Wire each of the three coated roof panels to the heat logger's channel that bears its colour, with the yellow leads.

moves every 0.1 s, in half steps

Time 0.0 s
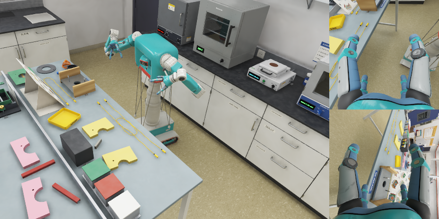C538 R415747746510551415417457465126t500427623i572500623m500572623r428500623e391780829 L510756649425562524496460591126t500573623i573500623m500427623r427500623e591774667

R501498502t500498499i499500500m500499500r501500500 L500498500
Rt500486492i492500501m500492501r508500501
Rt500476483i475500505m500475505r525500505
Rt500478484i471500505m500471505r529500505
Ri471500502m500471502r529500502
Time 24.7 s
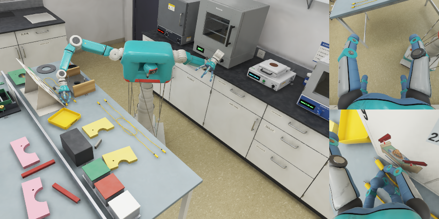C538 R338799636524572435475569568067t500402606i508500624m500483579r492500624e344719728 L604756700445562444417460537126t500573623i573500623m500427623r427500623e624774780

hold
Rr504500497
Rr506500497
Rr507500496
Rr509500495
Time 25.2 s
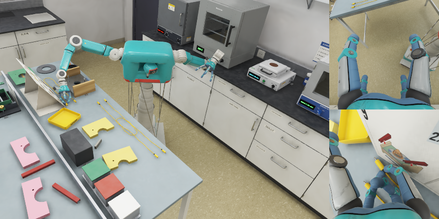C538 R338799636524572435475569568067t500402606i508500624m500483579r492500623e343719728 L604756700445562444417460537126t500573623i573500623m500427623r427500623e624774780

hold
hold
hold
R500498500i499500499r508500495
R500496500
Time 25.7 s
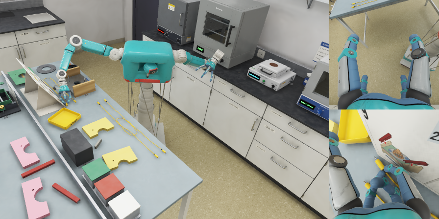C538 R338799636524573435475569568067t500402606i509500624m500483579r494500622e344719728 L604756700445562444417460537126t500573623i573500623m500427623r427500623e624774780

R500490500
R500482500i497500499r507500497
R500472503r503500500
R498466507i498500500r498500502
R495464514r496500502
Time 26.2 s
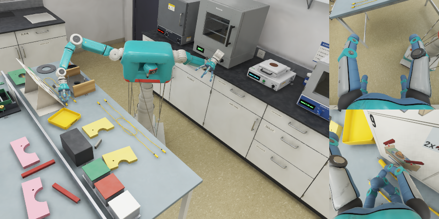C538 R338795637524573435475569568067t500402606i510500624m500483579r499500620e344716730 L604756700445562444417460537126t500573623i573500623m500427623r427500623e624774780

R494468518i498500499
R494480512
hold
hold
hold
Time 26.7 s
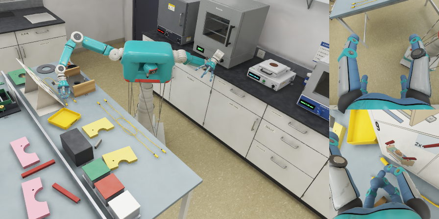C538 R337790639524573435475569568067t500402606i508500624m500483579r495500622e345713732 L604756700445562444417460537126t500573623i573500623m500427623r427500623e624774780

hold
Ri504500500r496500500
hold
Ri504500500r496500500
Ri503500500r495500501
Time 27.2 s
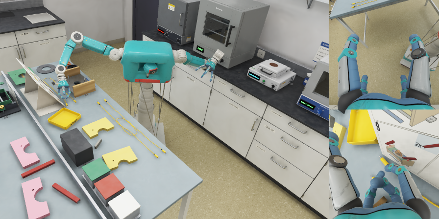C538 R337790639524572435475569568067t500402606i511500623m500483579r492500622e345713732 L604756700445562444417460537126t500573623i573500623m500427623r427500623e624774780

Rr494500502
hold
Ri501500500r497500501
hold
hold
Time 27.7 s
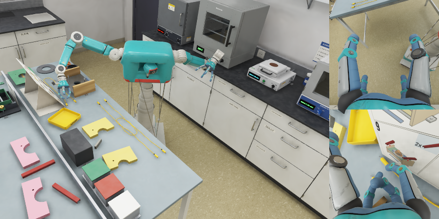C538 R337790639524572435475569568067t500402606i513500623m500483579r487500623e345713732 L604756700445562444417460537126t500573623i573500623m500427623r427500623e624774780

R502514493500510500500
R502530486498518501500
R503534488500516500500
R501526492500510500500
R502512496
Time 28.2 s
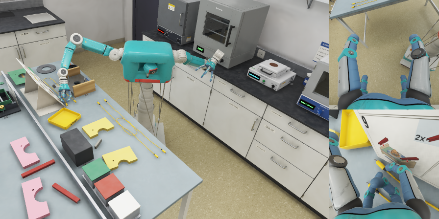C538 R337796637517572433482569570067t500402606i513500623m500483579r487500623e344716730 L604756700445562444417460537126t500573623i573500623m500427623r427500623e624774780

hold
hold
hold
hold
R502502493
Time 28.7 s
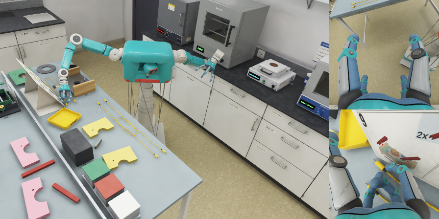C538 R337797636517572433482569570067t500402606i513500623m500483579r487500623e344716729 L604756700445562444417460537126t500573623i573500623m500427623r427500623e624774780

R507508487
R506510488
R502506493
R502504496i503500501
R502504493i506500502
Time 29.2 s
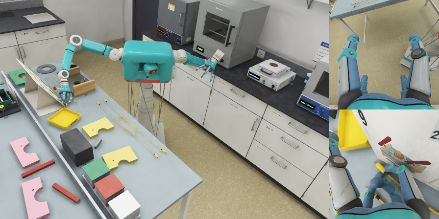C538 R339799634517572433482569570067t500402606i510500622m500483579r487500623e344719728 L604756700445562444417460537126t500573623i573500623m500427623r427500623e624774780

Ri507500502
hold
Ri508500503
Ri509500504
hold
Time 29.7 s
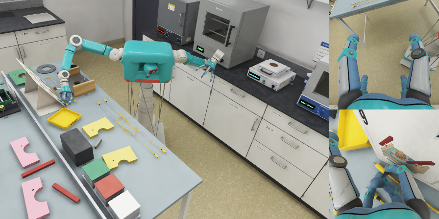C538 R339799634516572433483569570067t500402606i511500622m500483579r486500623e344719728 L604756700445562444417460537126t500573623i573500623m500427623r427500623e624774780

Ri509500504
Ri509500503
Ri507500503r504500500
Ri505500502
Rr504500500
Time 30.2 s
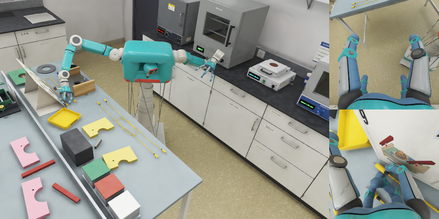C538 R339799634516572433483569570067t500402606i512500623m500483579r487500624e344719728 L604756700445562444417460537126t500573623i573500623m500427623r427500623e624774780

Rr504500500
Rr504500500
Rr505500499
Rr505500499
Rr505500498
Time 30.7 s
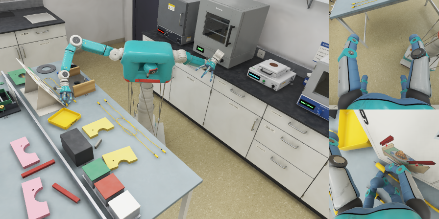C538 R339799634517572433483569570067t500402606i512500624m500483579r490500625e344719728 L604756700445562444417460537126t500573623i573500623m500427623r427500623e624774780

hold
Rr504500498
Ri504500501r503500499
hold
hold
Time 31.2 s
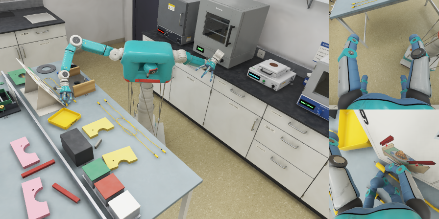C538 R339799634517572433483569570067t500402606i512500624m500483579r490500625e344719728 L604756700445562444417460537126t500573623i573500623m500427623r427500623e624774780

hold
R498500497
hold
hold
Ri499500500r505500497
Rr507500497
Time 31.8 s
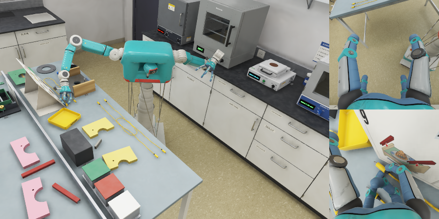C538 R339799634517572433483569570067t500402606i512500624m500483579r491500625e344719728 L604756700445562444417460537126t500573623i573500623m500427623r427500623e624774780

Rr508500496
Rr509500496
hold
hold
hold
hold
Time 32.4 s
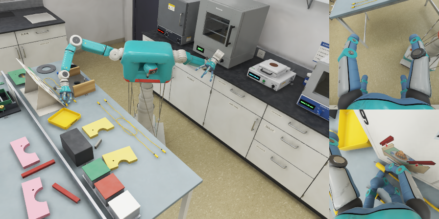C538 R339799634517572433483569570067t500402606i512500624m500483579r492500624e344719728 L604756700445562444417460537126t500573623i573500623m500427623r427500623e624774780

hold
R498498497
R498496497
R496490498
R496482498
R497472502r501500499
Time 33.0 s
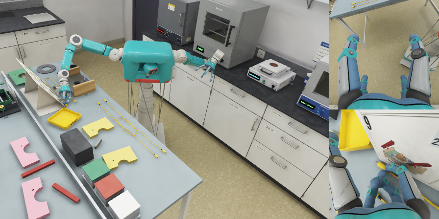C538 R339796634517572433483569570067t500402606i512500624m500483579r498500621e344718728 L604756700445562444417460537126t500573623i573500623m500427623r427500623e624774780

R498466507r498500500
R498466514
R496468518
R497480515
hold
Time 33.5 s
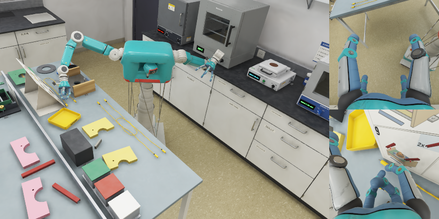C538 R338790637517572433483569570067t500402606i511500624m500483579r495500622e346712732 L604756700445562444417460537126t500573623i573500623m500427623r427500623e624774780

R500498500
hold
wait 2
Ri502500499r496500500
hold
Rr496500500
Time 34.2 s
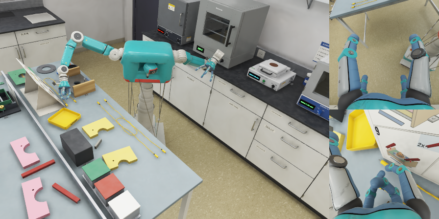C538 R338790637517572433483569570067t500402606i512500623m500483579r494500622e346712732 L604756700445562444417460537126t500573623i573500623m500427623r427500623e624774780

Rr495500501
Rr494500502
hold
Rr497500501
hold
hold
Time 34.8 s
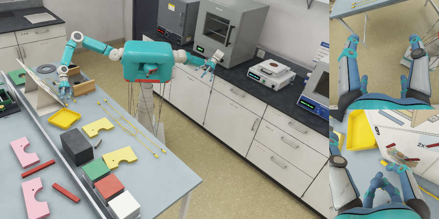C538 R338790637517572433483569570067t500402606i513500623m500483579r487500623e346712732 L604756700445562444417460537126t500573623i573500623m500427623r427500623e624774780

R497508500500498500500
R495520497500496500500
R492526493500496500500
R493528495499496498500
R498524497498496501500
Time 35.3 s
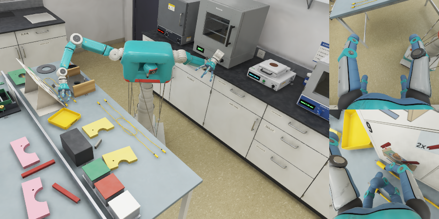C538 R337795636519572433481569569067t500402606i513500623m500483579r487500623e344716729 L604756700445562444417460537126t500573623i573500623m500427623r427500623e624774780

R502520499500496500500
R503512500500498500500i500500501
R503510500i503500502
R504506499500496500500
R507502499500492500500i507500503
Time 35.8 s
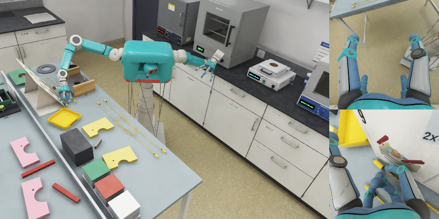C538 R338799636520572434478569569067t500402606i511500623m500483579r487500623e344719728 L604756700445562444417460537126t500573623i573500623m500427623r427500623e624774780

R510500500500490500500i509500503
R508498501499492498500
R506498501499494498500
Ri503500500
Ri499500499
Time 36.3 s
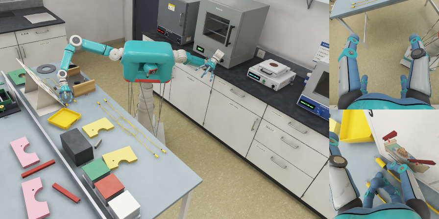C538 R340799636525572435474570567067t500402606i517500625m500483579r487500623e344719728 L604756700445562444417460537126t500573623i573500623m500427623r427500623e624774780

Ri496500498
Ri493500497
Ri492500497
Ri497500500
Ri501500501
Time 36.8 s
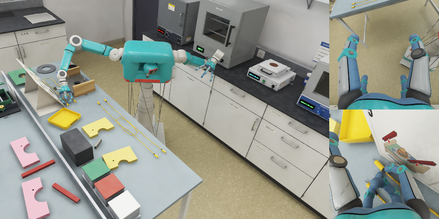C538 R340799636525572435474570567067t500402606i510500622m500483579r487500623e344719728 L604756700445562444417460537126t500573623i573500623m500427623r427500623e624774780

Ri503500502
hold
hold
Ri501500500
hold
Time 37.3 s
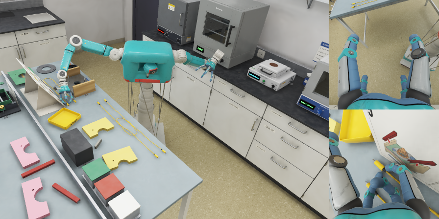C538 R340799636525572435474570567067t500402606i513500623m500483579r487500623e344719728 L604756700445562444417460537126t500573623i573500623m500427623r427500623e624774780

hold
R502498503500492500500
R505498506500484500500
R506498508500482500500
R506498508500482500500
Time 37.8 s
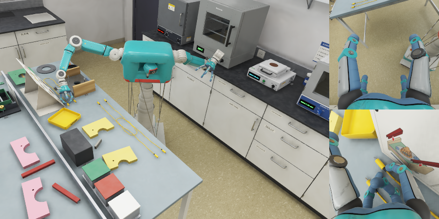C538 R341799637530572437468570564067t500402606i513500623m500483579r487500623e343720727 L604756700445562444417460537126t500573623i573500623m500427623r427500623e624774780

R506498508500480500500
R506498508500482500500
R504498505500490500500
hold
hold
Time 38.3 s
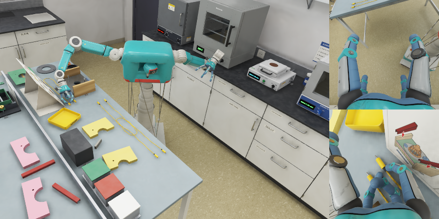C538 R342799638537572441461570560067t500402606i513500623m500483579r487500623e343721727 L604756700445562444417460537126t500573623i573500623m500427623r427500623e624774780

hold
hold
hold
R496498498500492500500
R493498495500486500500
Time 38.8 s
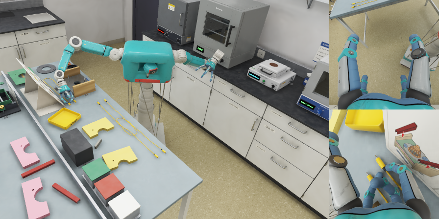C538 R342799638538572442460570560067t500402606i513500623m500483579r487500623e343721726 L604756700445562444417460537126t500573623i573500623m500427623r427500623e624774780

R498500491
R504500492500496500500
hold
R502500499i502500501
hold
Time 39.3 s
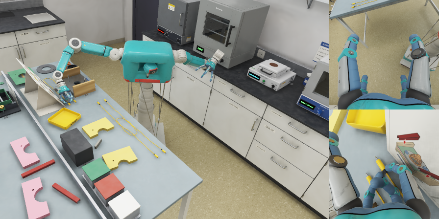C538 R342799637541572444457569558067t500402606i513500623m500483579r487500623e343723725 L604756700445562444417460537126t500573623i573500623m500427623r427500623e624774780

Ri503500501
hold
Ri504500502
hold
hold
R500502500i501500500
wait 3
Ri496500500r504500500
hold
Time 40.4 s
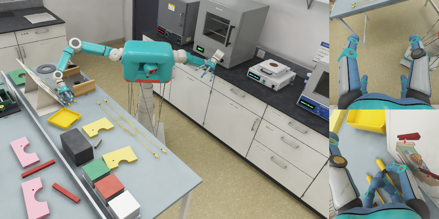C538 R342799637541572444457570557067t500402606i512500623m500483579r488500623e343723725 L604756700445562444417460537126t500573623i573500623m500427623r427500623e624774780

hold
Ri499500501r501500501
Ri501500501r499500501
Ri503500502r497500502
hold
hold
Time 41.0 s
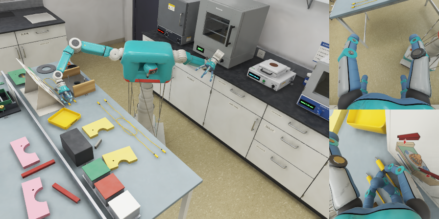C538 R342799637541572444457570557067t500402606i510500624m500483579r490500624e343723725 L604756700445562444417460537126t500573623i573500623m500427623r427500623e624774780

hold
hold
R500502500
hold
hold
Ri494500498r507500498
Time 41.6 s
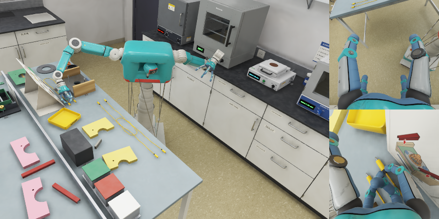C538 R342799637541572444457570557067t500402606i510500624m500483579r490500624e343723725 L604756700445562444417460537126t500573623i573500623m500427623r427500623e624774780

hold
Ri495500499r507500497
R500500500i494500498r508500496
Rr509500495
Ri493500497
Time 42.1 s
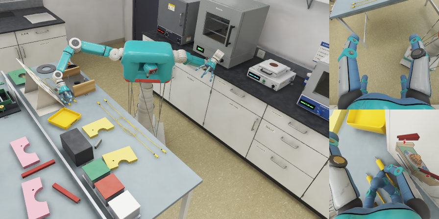C538 R342799637541572444457570557067t500402606i508500624m500483579r492500623e343723725 L604756700445562444417460537126t500573623i573500623m500427623r427500623e624774780

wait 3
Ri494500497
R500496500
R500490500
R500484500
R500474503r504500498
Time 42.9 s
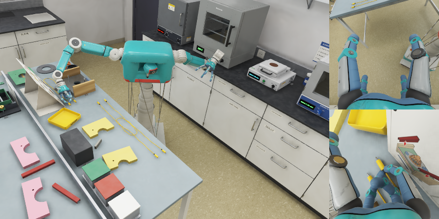C538 R342798637541572444457569558067t500402606i508500624m500483579r493500623e343723725 L604756700445562444417460537126t500573623i573500623m500427623r427500623e624774780

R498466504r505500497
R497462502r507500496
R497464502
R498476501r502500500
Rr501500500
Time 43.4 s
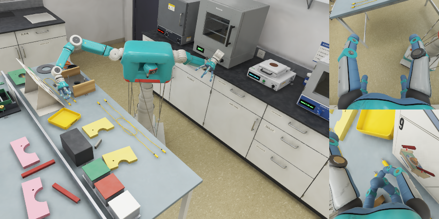C538 R341790638541572444457570558067t500402606i505500623m500483579r495500622e344719727 L604756700445562444417460537126t500573623i573500623m500427623r427500623e624774780

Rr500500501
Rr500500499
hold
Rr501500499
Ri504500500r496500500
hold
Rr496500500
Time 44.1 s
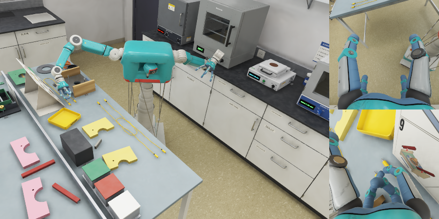C538 R341790638541572444457570558067t500402606i506500622m500483579r491500622e344719727 L604756700445562444417460537126t500573623i573500623m500427623r427500623e624774780

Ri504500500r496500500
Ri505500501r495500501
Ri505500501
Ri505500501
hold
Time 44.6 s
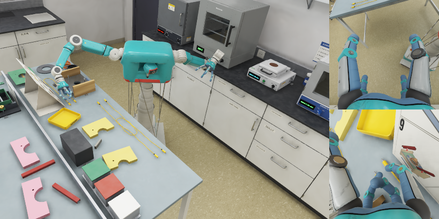C538 R341790638541572444457570558067t500402606i513500623m500483579r486500623e344719727 L604756700445562444417460537126t500573623i573500623m500427623r427500623e624774780

Rr499500500
hold
Ri501500500
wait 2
R502514499500492500500
R502530496502486499500
R502536496502486499500
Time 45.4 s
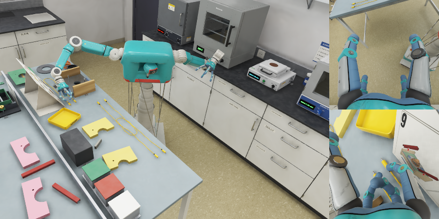C538 R342793637544572447454569556067t500402606i515500623m500483579r485500623e343722725 L604756700445562444417460537126t500573623i573500623m500427623r427500623e624774780

R502526496500492500500
R502512499
hold
hold
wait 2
R503504498
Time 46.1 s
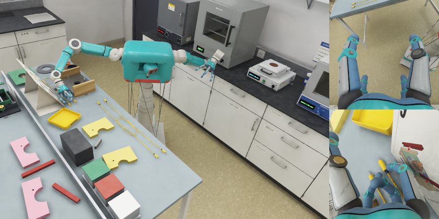C538 R342797637546572448452569554067t500402606i515500623m500483579r485500623e343725723 L604756700445562444417460537126t500573623i573500623m500427623r427500623e624774780

R507510492
R507510492500502500500
R505508493
hold
R500502500
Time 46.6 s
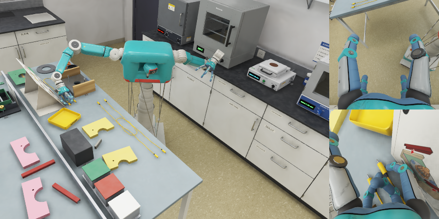C538 R343799635545572448453569554067t500402606i514500623m500483579r485500623e342726722 L604756700445562444417460537126t500573623i573500623m500427623r427500623e624774780

R500502500i501500501
hold
hold
Ri496500500r504500500
hold
hold
Ri499500501r501500501
Ri501500501r498500501
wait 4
R501502502
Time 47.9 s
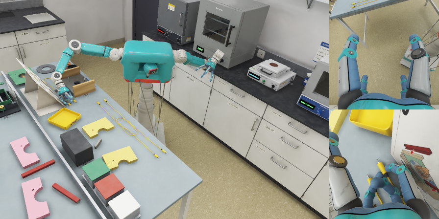C538 R343799635545572447453569554067t500402606i511500623m500483579r487500624e342726722 L604756700445562444417460537126t500573623i573500623m500427623r427500623e624774780

R501500502
hold
Ri499500501
Ri498500500r500500501
Rr501500500
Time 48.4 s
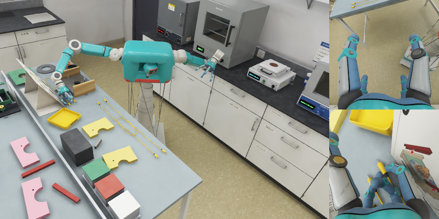C538 R343799635545572448453569554067t500402606i511500624m500483579r487500624e342726722 L604756700445562444417460537126t500573623i573500623m500427623r427500623e624774780

Rr502500500
hold
Ri495500499r505500500
hold
Rr504500499
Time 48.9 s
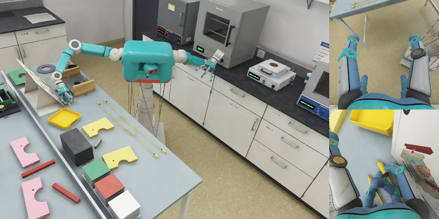C538 R343799635546572448453569554067t500402606i510500624m500483579r488500625e342726722 L604756700445562444417460537126t500573623i573500623m500427623r427500623e624774780

Ri494500498
Ri493500497
Ri491500496
hold
Ri491500496
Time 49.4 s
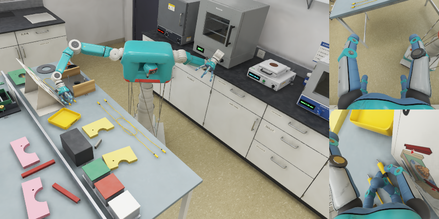C538 R343799635546572448453569554067t500402606i509500624m500483579r488500625e342726722 L604756700445562444417460537126t500573623i573500623m500427623r427500623e624774780

Rr503500499
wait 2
R501500502
R501498502
R501496502
R500494500
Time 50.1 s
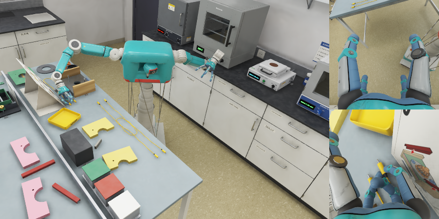C538 R343799635546572448453569555067t500402606i507500624m500483579r486500626e342726722 L604756700445562444417460537126t500573623i573500623m500427623r427500623e624774780

R500494500
Ri498500498
Ri499500499
Ri500500499r504500499
Ri498500498
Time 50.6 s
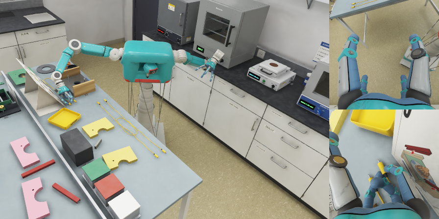C538 R343798635546572448453569554067t500402606i508500624m500483579r486500626e342726723 L604756700445562444417460537126t500573623i573500623m500427623r427500623e624774780

Ri495500497
R500496500i493500496
R500492500
R500488500
R500484500
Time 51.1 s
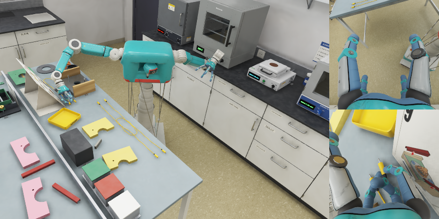C538 R343797635546572448453569555067t500402606i506500622m500483579r485500626e342725723 L604756700445562444417460537126t500573623i573500623m500427623r427500623e624774780

R500484500
R500488500
hold
hold
hold
R504484502
